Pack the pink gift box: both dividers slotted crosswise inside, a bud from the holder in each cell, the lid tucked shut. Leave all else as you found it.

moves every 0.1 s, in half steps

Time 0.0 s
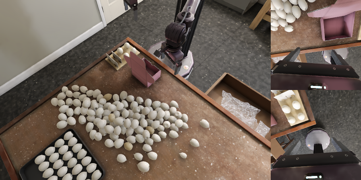C562 R482662473500600500452500588110e519620556 L532670377500600500452500588110e572620458

R501498503 L501498503
B501504504
B504513514
B508525527
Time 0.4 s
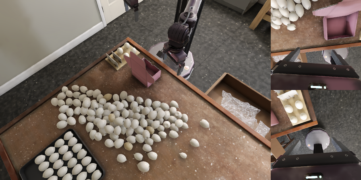C562 R484662469500600500449501586110e518620552 L536669374500600499449501586110e574620456

B511536538
B513544546
B515550552
B515551554
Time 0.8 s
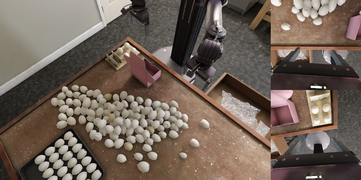C562 R498662435500600500437500578110e519620527 L564670349500600500437500578110e587620439

B514548551
B512542545
B510534536
B507523525
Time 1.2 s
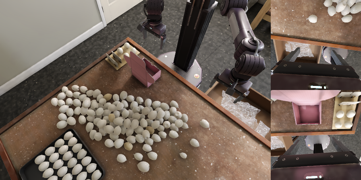C562 R514662409500600500428499569110e523620501 L591670333500600500428500569110e603620424

B503511512
hold
hold
hold
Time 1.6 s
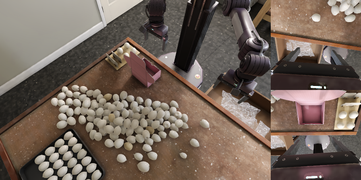C562 R515662409500600500427500568110e524620498 L592669333500600500427500568110e606620422

hold
hold
hold
hold
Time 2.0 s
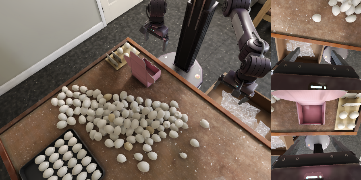C562 R516662408500600500427500568110e524620497 L593670332500600500427500568110e606620422

hold
hold
R474508508498486505460
R448518514494470513460
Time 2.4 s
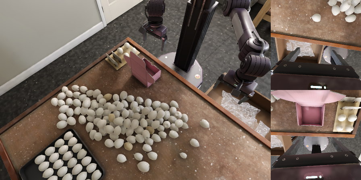C562 R512663409497600499422498562110e523620498 L593670332500600500427500568110e606620422

R428526518491460516460
R417530520490452517460
R413530523492448518460
R416528522493448515469
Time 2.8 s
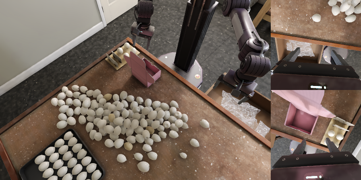C562 R493670413486598489405490530070e518620507 L592670332500600500427500568110e606620422

R418530522498448510500
R420530521502446505500
R425528521506446501500
R427528522510448498500
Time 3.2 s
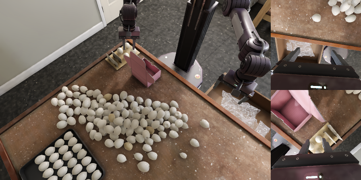C562 R476677417489599487401488488044e519620506 L592670332500600500427500568110e606620422

R428528523512448497500
R432528524513448495500
R431526526514448493500
R434524525513450495500 L501498503
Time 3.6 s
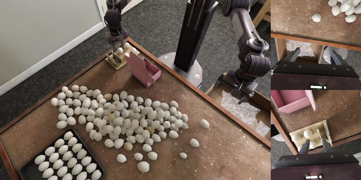C562 R460684422498600494414495450044e512619496 L592670332500600500427500568110e606620422

R445520521512458497500
R457514518510468498500
R475506511505482498500
hold
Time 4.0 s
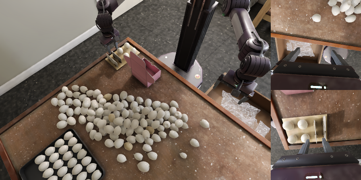C562 R452687424500600500426500433044e503616492 L592670332500600500427500568110e606620422

hold
hold
hold
hold
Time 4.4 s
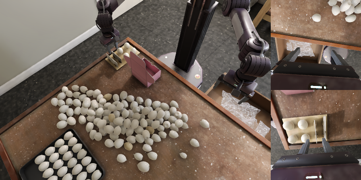C562 R452686424500600500426500433044e503616492 L593670332500600500427500568110e606620422

Re486496498
Re470490500
R499498502e461484500
Re456480500
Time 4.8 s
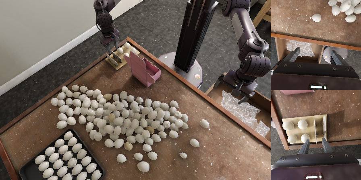C562 R452687424500600500426500433044e498614492 L592670332500600500427500568110e606620422

Re453478501
Re453476503
R502498501e453474503
R502498501e453472503
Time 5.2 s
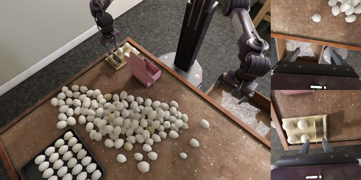C562 R452687424500600500426500433044e488610493 L592670332500600500427500568110e606620422

Re453470501
Re456468500
Re457466498
Re460466497
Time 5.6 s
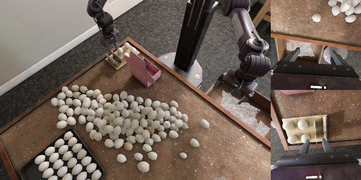C562 R452687424500600500426500433044e478603494 L592670332500600500427500568110e606620422

Re460464495
Re464464493
Re467464492
Re468462488
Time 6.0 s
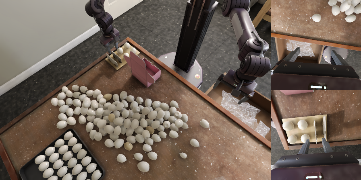C562 R452687424500600500426500433044e470595494 L592670332500600500427500568110e606621422

Re471460487
R501498503e480468487
Re493486492
hold
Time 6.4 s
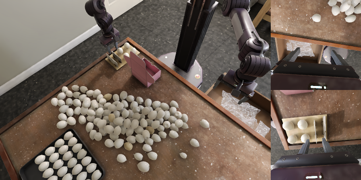C562 R452687424500600500426500433044e465589492 L592670332500600500427500568110e606620422

hold
hold
R502512501500500500486
R501524498
R503528499500498500500
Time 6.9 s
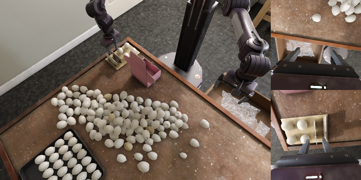C562 R452689424500600500426501433044e466590491 L592670332500600500427500568110e606620422

R503526499
R502526501
R502522501
R501512503
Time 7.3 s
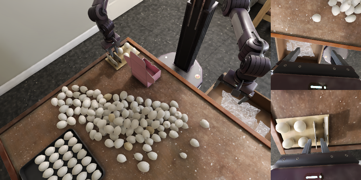C562 R452695424500600500426501432030e468592488 L592670332500600500427500568110e606620422

R501504503
R501500503
hold
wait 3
R504496502
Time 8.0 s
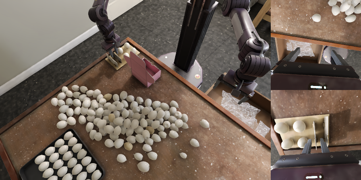C562 R452696424500600500426500433030e468592488 L592670332500600500427500568110e606620422

hold
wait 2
R501498503500500500470
hold
hold
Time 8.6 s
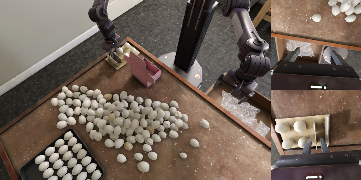C562 R452696424500600500426500432028e468592488 L592670332500600500427500568110e606620422

hold
hold
hold
R501482503
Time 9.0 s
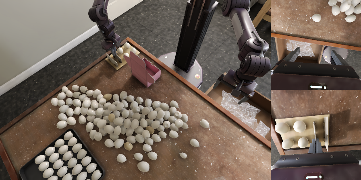C562 R452696424500600500426500432001e468592488 L592670332500600500427500568110e606620422

R501452503
R502424501500504500500
R502406501500510500500
R502418496500530500500
